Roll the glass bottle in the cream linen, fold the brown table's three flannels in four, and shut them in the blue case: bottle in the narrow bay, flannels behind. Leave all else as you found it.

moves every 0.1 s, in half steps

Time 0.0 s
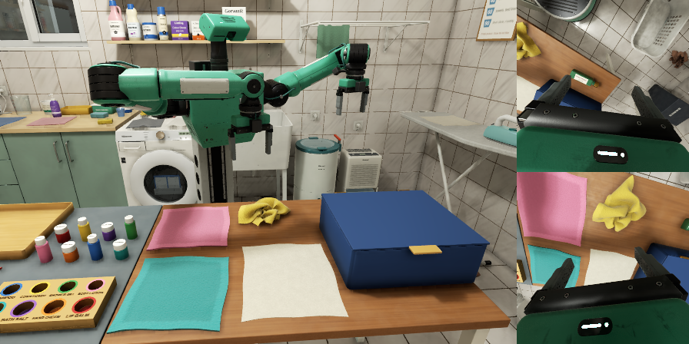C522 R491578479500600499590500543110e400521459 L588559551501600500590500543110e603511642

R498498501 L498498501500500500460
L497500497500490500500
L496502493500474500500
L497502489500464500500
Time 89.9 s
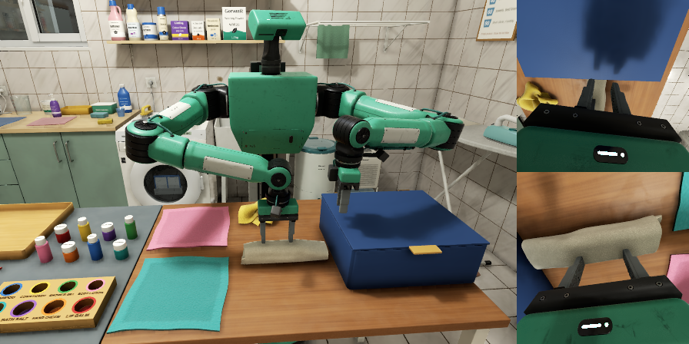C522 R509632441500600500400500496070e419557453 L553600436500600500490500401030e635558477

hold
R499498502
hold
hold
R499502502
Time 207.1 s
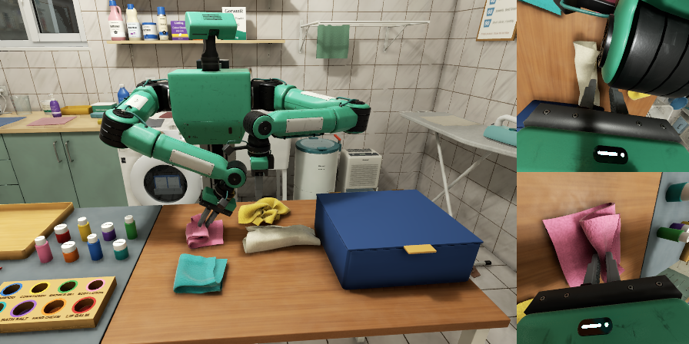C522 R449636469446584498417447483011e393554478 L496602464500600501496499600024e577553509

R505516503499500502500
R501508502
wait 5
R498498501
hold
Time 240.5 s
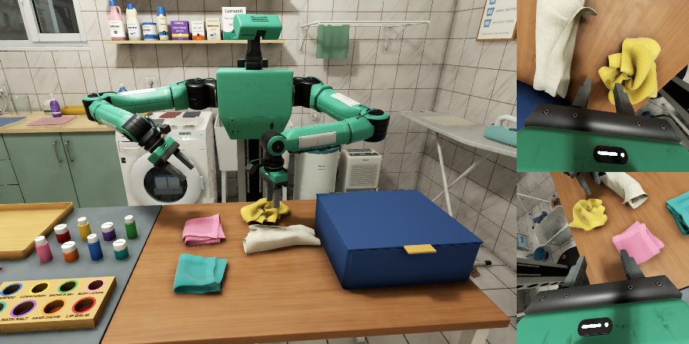C522 R437597491571571498479518404061e338554563 L508622482500600501462500592040e596562512

R484494504484484475500 L480518497498526501500
R484492504486486475500 L480520497500526500500
R486492507486484475500 L481522495500524500500
R488492507486484475500 L482522497500524500500e475502491
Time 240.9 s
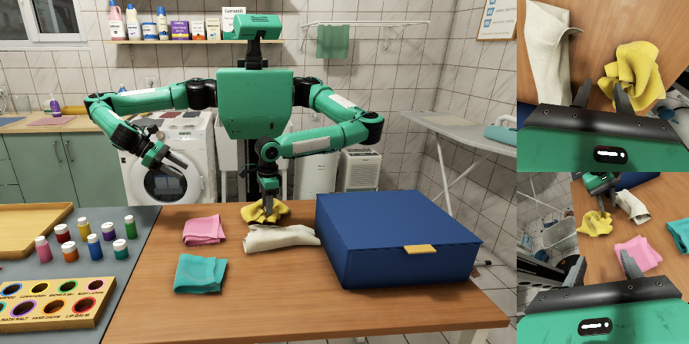C522 R433596492583556500494509401061e336555569 L503626481500600500480500598040e591564511

R488492507486486475500 L484522498499524502500
R490494506489488480500 L486516498499518502500
R495496505491492487500 L492510500500512500500
R499496504496496493500 L496504501
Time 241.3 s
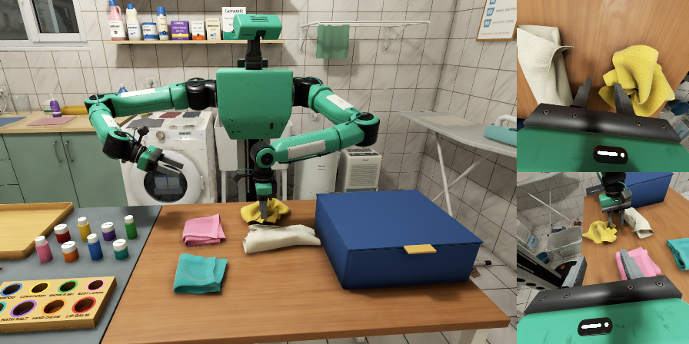C522 R430595493590543503504501400061e336557571 L499630480500600500494500600040e588565510

R501498504499498498500 L499500502500502500500
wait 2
L501498502
hold
R504498501 L503498503
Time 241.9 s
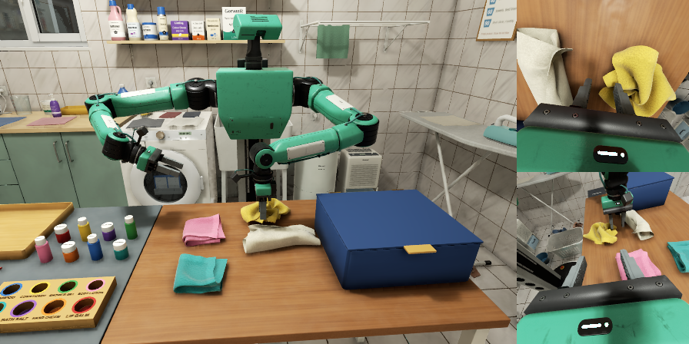C522 R430595493591542504504500400061e336557571 L499631480500600500495500600040e587565510

L505498503
hold
hold
hold
L502510501
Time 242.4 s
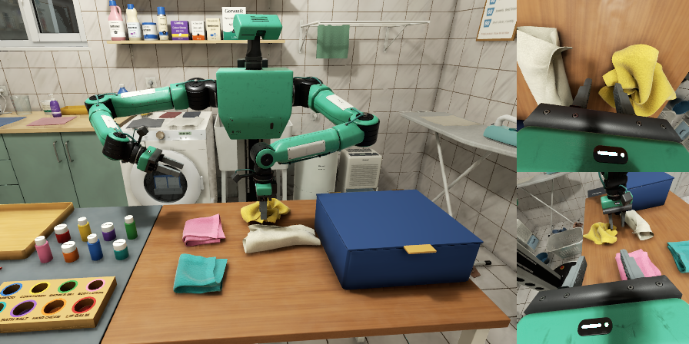C522 R431595493591542504504500400061e336557571 L500631480500600500495500600040e588565510

R503498503 L504520501
L503524503498500501500
L503524503
L503524503
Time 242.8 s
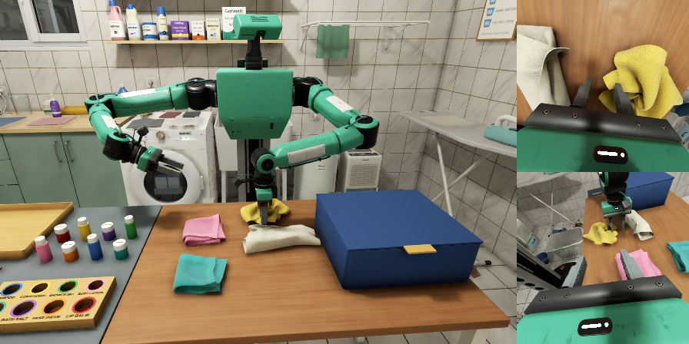C522 R431595493591542504504500400061e336557571 L500636480500600499495501600040e588568510

L504522501
L502514501
hold
L501498502
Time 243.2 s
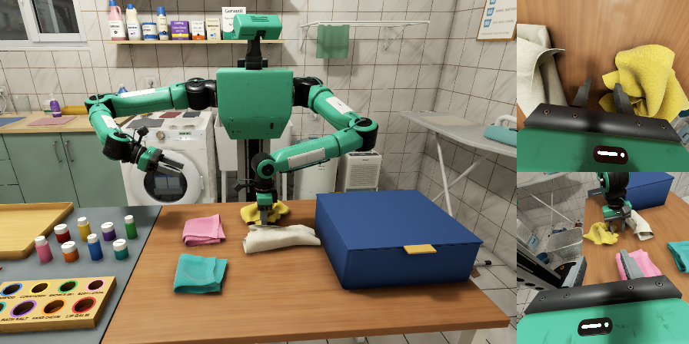C522 R431595493591542504504500400061e336557571 L500639480500600500495500600040e588570511

hold
hold
L502502501
L502506501
L501508502
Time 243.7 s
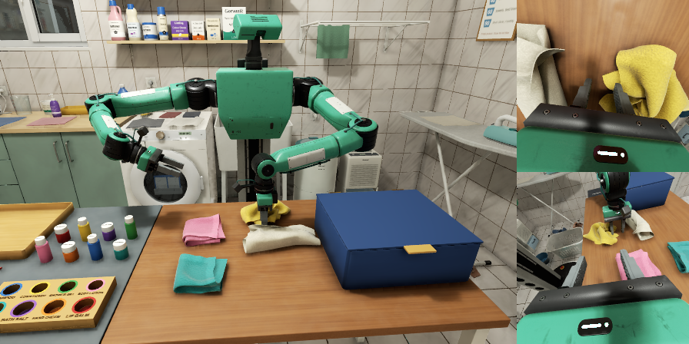C522 R431595493591542504504500400061e336557571 L500640480500600500495500600040e588570511

L501508502
L501508502
hold
hold
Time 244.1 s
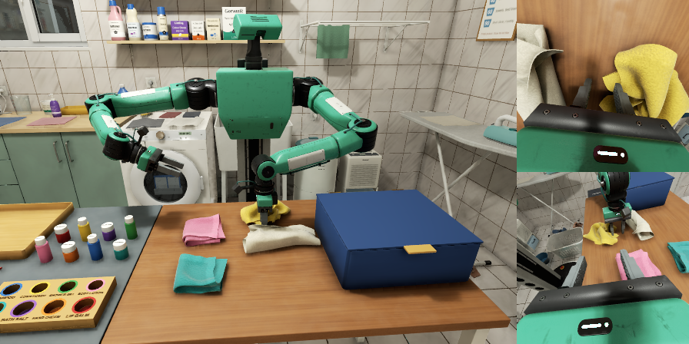C522 R431595493591542504504500400061e336557571 L500641480500600500495500600040e587570511

hold
hold
L503504505500502500493
L502504507
L502502507498500499493
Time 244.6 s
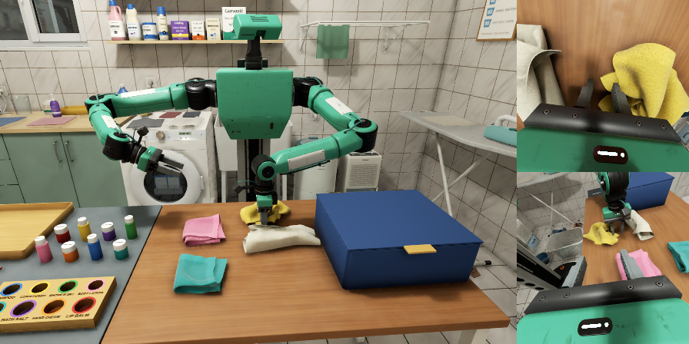C522 R431595493591542504504500400061e336557571 L500641481499600500496500600026e588571511

L502502509
L502504509500500500493
L502504509500500500500
L502502509498500499493
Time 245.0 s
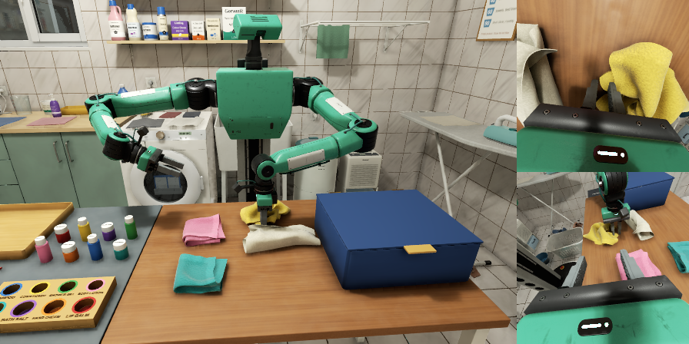C522 R431595493591542504504500400061e336557571 L500641482499600500496500600012e588571511

L502504507
L503504503500500500496
hold
L503504503500500500497
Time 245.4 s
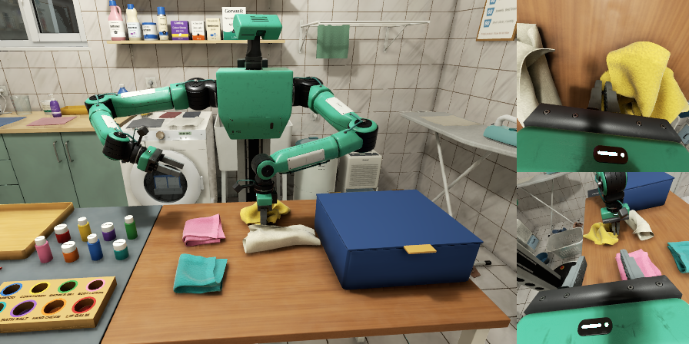C522 R431595493591542504504500400061e336557571 L500641482499600499496501600000e588571511

hold
hold
hold
L502480501501496498500
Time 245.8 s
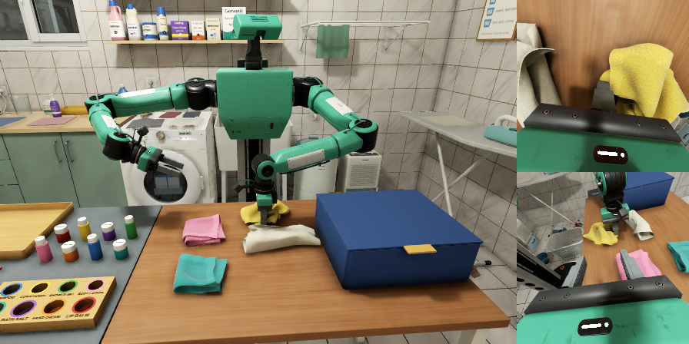C522 R431595493591542504504500400061e336557571 L500641482500600500495500600000e588571511

L502458499501492498500
L501454498500484500500
L502464501500476500500
L503476505500472500500
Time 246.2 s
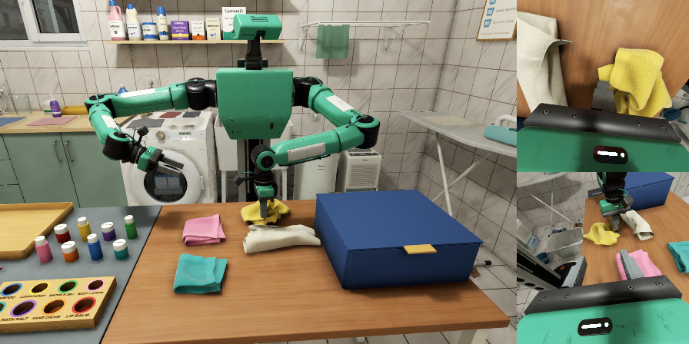C522 R431595493591542504504500400061e336557571 L500633482500600500481500598000e589567510

L503480505500470500500
L502484507500468500500
L502488507500468500500
L502492507501470498500
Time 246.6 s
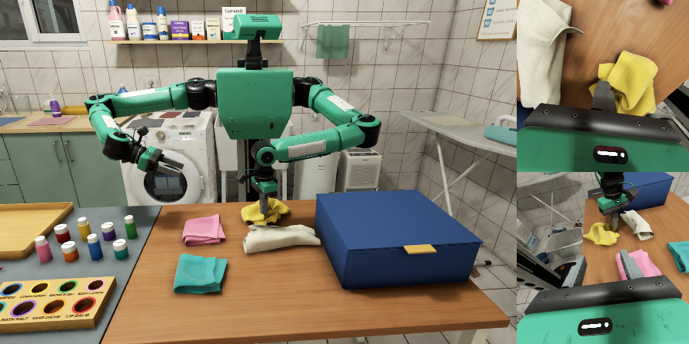C522 R431595493591542504504500400061e336557571 L500630483500600500458500591000e589567511

L502494507501470498500
L502496509500468500500
L502498509500468500500
L502498507500470500500
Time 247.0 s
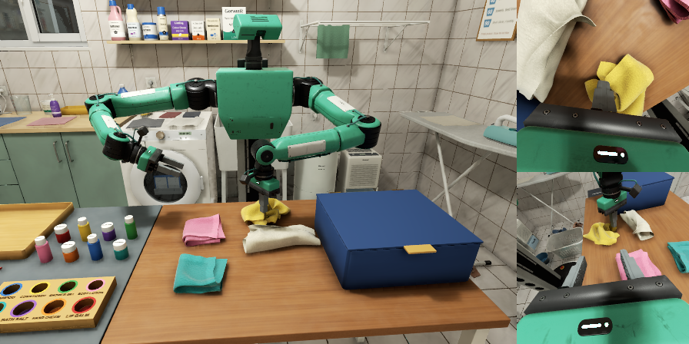C522 R431595493591542504504500400061e336557571 L500629484501600500437500578000e590567511

L502498507500470500500
L504498509500470500500
L504498509500470500500
L504498509500468500500
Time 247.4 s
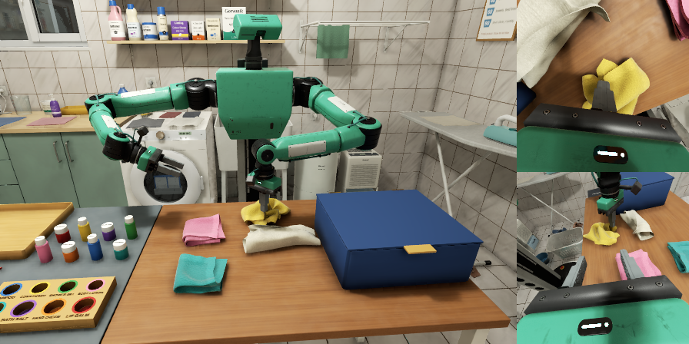C522 R431595493591542504504500400061e336557571 L501629485500600500421500561000e590569511

L502498509500470500500
L502498507500478500500
L502500507500484500500
hold
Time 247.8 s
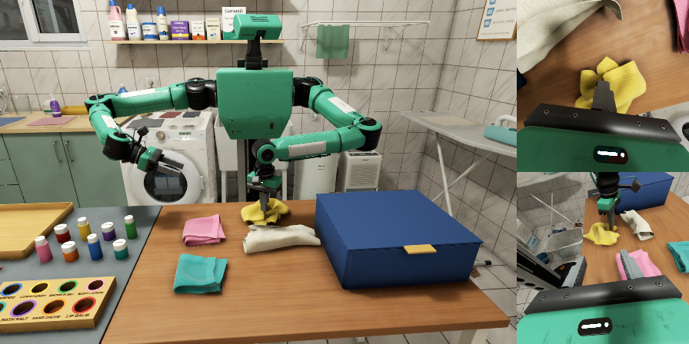C522 R431595493591542504504500400061e336557571 L501629487500600501412500548000e591570512

hold
hold
L502498501500500500536
hold
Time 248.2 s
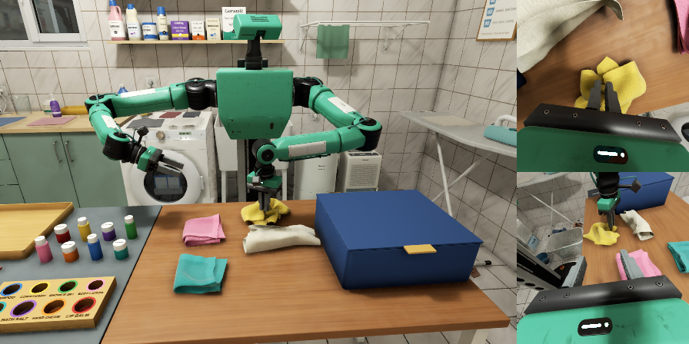C522 R431595493591542504504500400061e336557571 L501629486500600501412500548019e591570512

L501498502
hold
hold
hold
L499498496500492500496
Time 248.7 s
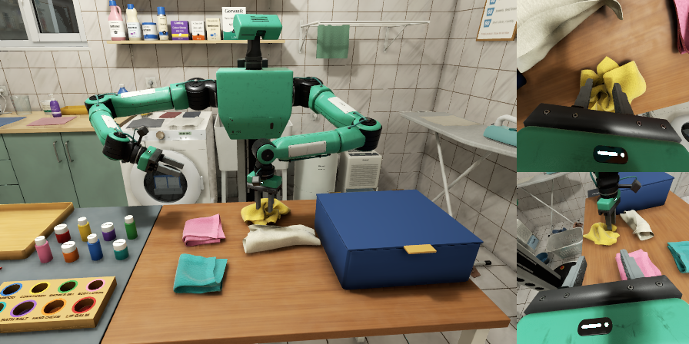C522 R431595493591542504504500400061e336557571 L501629487500600501412500548036e591570512

L496500491498482499500
L493504488498474499500
L491506487500470500500
L492508490499468502500
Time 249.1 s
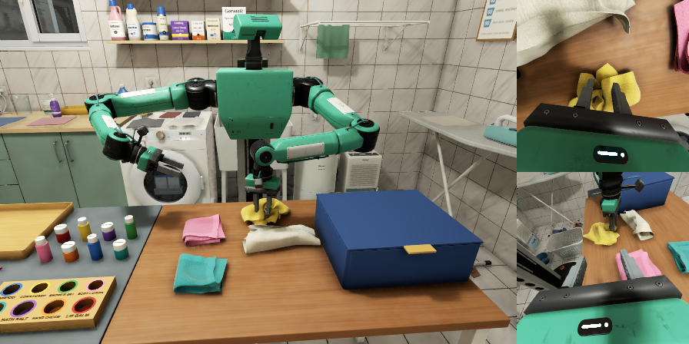C522 R431595493591542504504500400061e336557571 L499630484500600501405500531032e588571511

L495512495498468501500
L496520499498468499500
L496526501498470499500
L495530503500476500500
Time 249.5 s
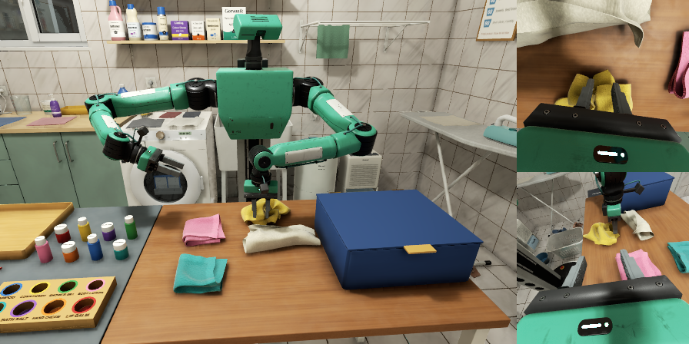C522 R431595493591542504504500400061e336557571 L498634483500600500400500510032e587575512

L499526504500484500500
L501516504500492500500
hold
hold
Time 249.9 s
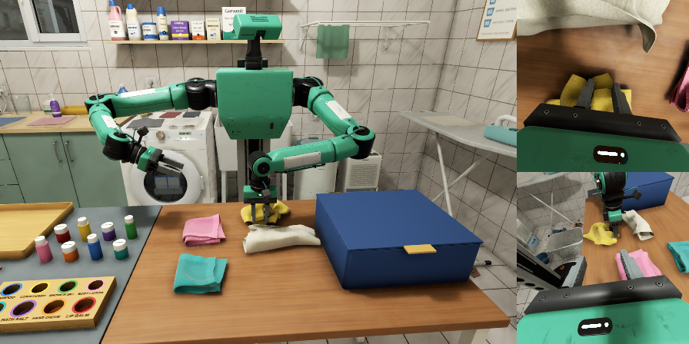C522 R431595493591542504504500400061e336557571 L497639483500600500400500499032e586577512

hold
L501500502
L503506503
L503510505
L502512507
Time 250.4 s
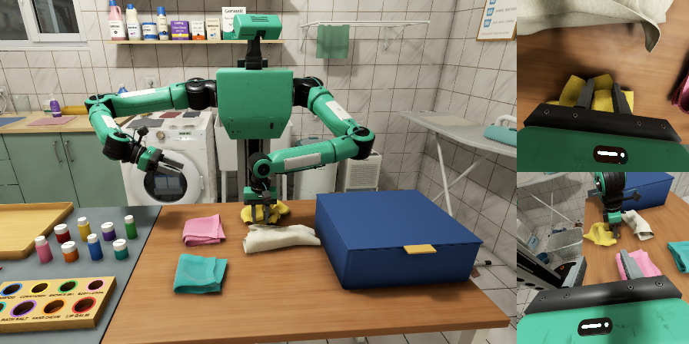C522 R431595493591542504504500400061e336557571 L497641483500600500400500499032e586578513

L501510504
L501508502
hold
hold
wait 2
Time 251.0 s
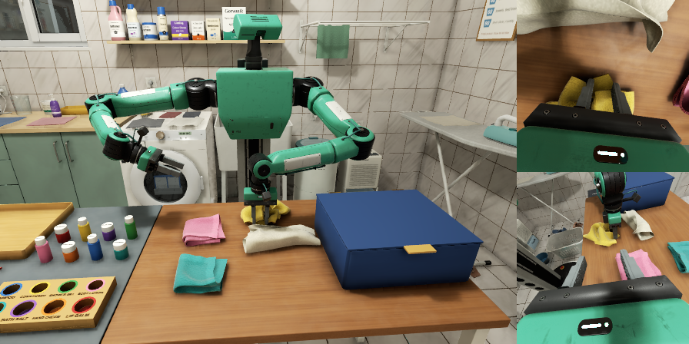C522 R431595493591542504504500400061e336557571 L497641483500600500400500499032e586578513

L501506502498500499493
hold
hold
L503504503501500498493
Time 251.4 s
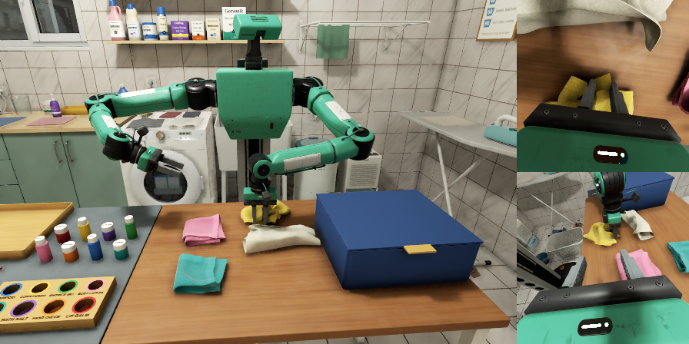C522 R431595493591542504504500400061e336557571 L497641484499600499400499499018e586578513

hold
L503506503501500498493
hold
L505506503500500500496
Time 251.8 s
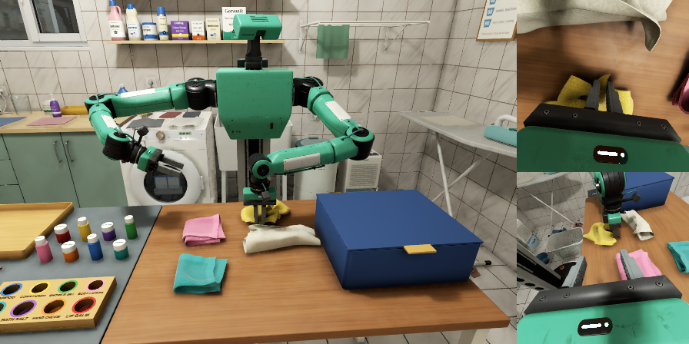C522 R431595493591542504504500400061e336557571 L497641484500600500400500499008e586578513

hold
L504506501501500498497
hold
hold
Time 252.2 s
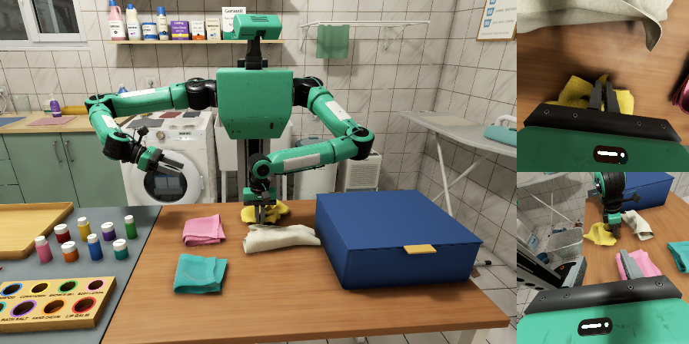C522 R431595493591542504504500400061e336557571 L497641484500600500400500499006e586578513

hold
L504504501498500499497
L504506501498500499504
hold
L504504501
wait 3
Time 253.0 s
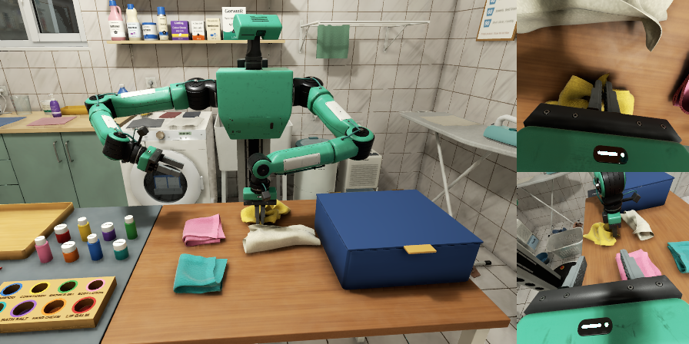C522 R431595493591542504504500400061e336557571 L497641484500600500400500499005e586578513

L503482503500498500500
L505458503500496500500
L505434503500494500500
L507418506502494501500
